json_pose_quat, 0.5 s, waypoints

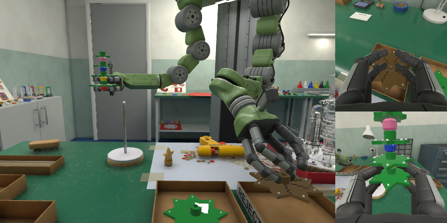R 575 -172 232, 67 74 0, 74 -67 0, 18, tips 18 -17 146, 18 17 146, -18 17 146, -18 -16 146. L 525 434 96, 35 74 -58, 90 -43 0, 14, tips 18 15 147, 18 -14 147, -18 -16 147, -18 16 147. Base. Camera 936 532 270, -69 -70 -18, -72 70 1
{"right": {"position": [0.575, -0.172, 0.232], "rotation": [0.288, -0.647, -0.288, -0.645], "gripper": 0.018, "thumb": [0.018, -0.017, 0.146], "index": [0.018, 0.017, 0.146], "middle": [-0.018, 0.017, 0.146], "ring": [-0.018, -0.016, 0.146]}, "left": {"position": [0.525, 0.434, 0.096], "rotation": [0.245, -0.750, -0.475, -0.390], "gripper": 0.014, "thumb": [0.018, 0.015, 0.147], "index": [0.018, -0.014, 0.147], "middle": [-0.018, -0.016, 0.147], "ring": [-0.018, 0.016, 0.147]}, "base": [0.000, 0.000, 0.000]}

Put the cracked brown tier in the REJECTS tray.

{"right": {"position": [0.574, -0.173, 0.232], "rotation": [0.288, -0.646, -0.288, -0.645], "gripper": 0.003, "thumb": [0.019, -0.003, 0.140], "index": [0.019, -0.003, 0.137], "middle": [-0.017, 0.000, 0.139], "ring": [-0.017, 0.003, 0.138]}, "left": {"position": [0.522, 0.451, 0.082], "rotation": [0.246, -0.748, -0.477, -0.391], "gripper": 0.013, "index": [0.018, -0.015, 0.146], "middle": [-0.018, 0.000, 0.141], "ring": [-0.018, -0.001, 0.140]}}
